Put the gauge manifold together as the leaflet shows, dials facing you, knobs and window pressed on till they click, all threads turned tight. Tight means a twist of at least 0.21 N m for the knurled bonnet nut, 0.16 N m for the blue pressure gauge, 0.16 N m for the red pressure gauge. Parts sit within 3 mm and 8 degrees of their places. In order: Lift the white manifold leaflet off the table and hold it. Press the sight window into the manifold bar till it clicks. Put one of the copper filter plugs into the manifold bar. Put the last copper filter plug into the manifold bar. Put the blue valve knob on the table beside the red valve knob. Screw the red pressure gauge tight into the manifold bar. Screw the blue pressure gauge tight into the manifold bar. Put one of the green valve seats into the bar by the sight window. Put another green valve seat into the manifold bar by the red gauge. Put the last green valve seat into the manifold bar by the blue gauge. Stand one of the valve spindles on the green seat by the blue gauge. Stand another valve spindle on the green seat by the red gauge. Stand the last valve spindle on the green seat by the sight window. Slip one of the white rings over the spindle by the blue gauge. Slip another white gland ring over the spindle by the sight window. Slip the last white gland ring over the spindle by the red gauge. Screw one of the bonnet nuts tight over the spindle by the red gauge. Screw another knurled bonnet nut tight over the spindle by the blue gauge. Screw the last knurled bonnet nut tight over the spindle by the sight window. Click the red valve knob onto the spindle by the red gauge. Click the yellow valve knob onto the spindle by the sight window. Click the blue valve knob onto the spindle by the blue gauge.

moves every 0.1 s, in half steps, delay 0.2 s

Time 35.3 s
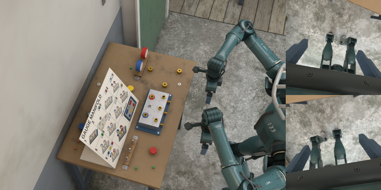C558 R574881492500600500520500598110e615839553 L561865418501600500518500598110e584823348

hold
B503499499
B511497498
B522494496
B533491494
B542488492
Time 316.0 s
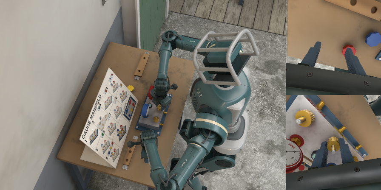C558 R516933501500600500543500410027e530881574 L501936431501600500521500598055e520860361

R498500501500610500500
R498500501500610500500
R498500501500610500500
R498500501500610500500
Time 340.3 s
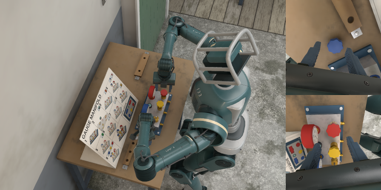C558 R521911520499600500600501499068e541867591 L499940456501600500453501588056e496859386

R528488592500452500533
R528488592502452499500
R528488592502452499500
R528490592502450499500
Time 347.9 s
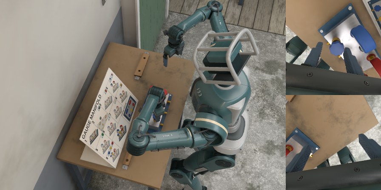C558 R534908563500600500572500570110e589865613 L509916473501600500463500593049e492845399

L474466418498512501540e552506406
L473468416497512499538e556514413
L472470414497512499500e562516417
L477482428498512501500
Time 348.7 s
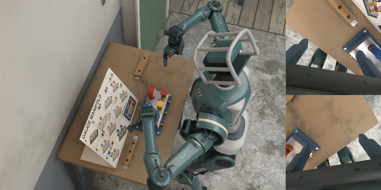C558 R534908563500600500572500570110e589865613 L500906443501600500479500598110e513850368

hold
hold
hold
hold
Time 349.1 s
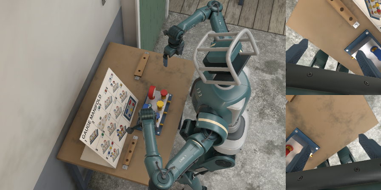C558 R534908563500600500572500570110e589865613 L499906442500600500479500598110e513850368

hold
hold
hold
hold
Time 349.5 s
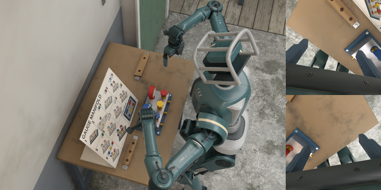C558 R534908563500600500572500570110e589865613 L499906442500600500479500598110e513850368

hold
hold
hold
hold
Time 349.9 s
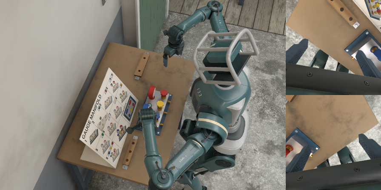C558 R534908563500600500572500570110e589865613 L499906442500600500479500598110e513850368

done
